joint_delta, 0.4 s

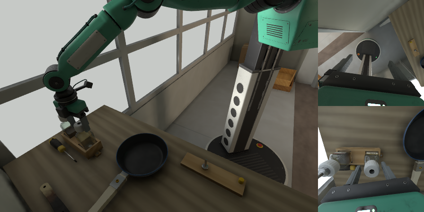R joints 16 94 -90 40 159 -55 137, 123 -966 139, -1 0 -100, 57 82 -1, 62. L joints 165 -1 -133 124 -14 45 -124, 348 -5 461, 0 0 -100, 0 -100 0, 110. Torso joints 774. Base. Camera 645 -724 542, -81 12 -57, 19 98 -6

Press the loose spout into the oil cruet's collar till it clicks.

R576592509613394497461500 L500500500501500499500500 B500500500
